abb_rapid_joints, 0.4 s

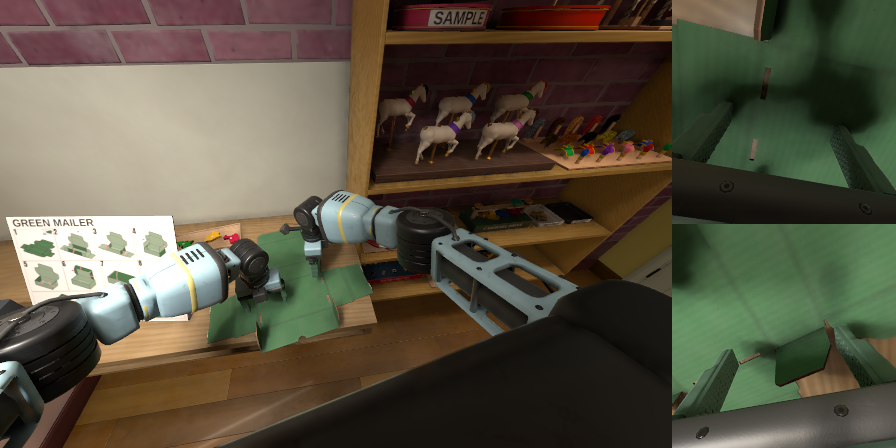R joints 85 7 -94 43 83 -73 -38, 589 -103 44, 1 0 -100, 97 -24 1, 93. L joints 82 13 -97 68 75 -72 59, 505 66 15, 1 0 -100, 0 -100 0, 95. Torso joints 498. Base. Camera 117 -25 630, 71 -23 -66, -30 -95 0
T_ROB_R: MoveAbsJ [85.5,6.8,-94.3,43.2,82.7,-73.3,-38.3], vmax, fine, tool0;
T_ROB_R: g_MoveTo 93.4;
T_ROB_L: MoveAbsJ [82.3,13.2,-97.4,68.5,75.4,-72.0,59.0], vmax, fine, tool0;
T_ROB_L: g_MoveTo 94.7;
Set_torso [497.9];
Set_base [0.0,0.0,0.0];

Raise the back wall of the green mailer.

T_ROB_R: MoveAbsJ [88.3,13.3,-96.3,58.3,82.8,-74.3,-29.6], vmax, fine, tool0;
T_ROB_L: MoveAbsJ [81.1,12.3,-97.9,66.4,74.6,-70.8,58.4], vmax, fine, tool0;
T_ROB_L: g_MoveTo 95.0;
Set_torso [496.6];
Set_base [0.1,-0.1,0.0];
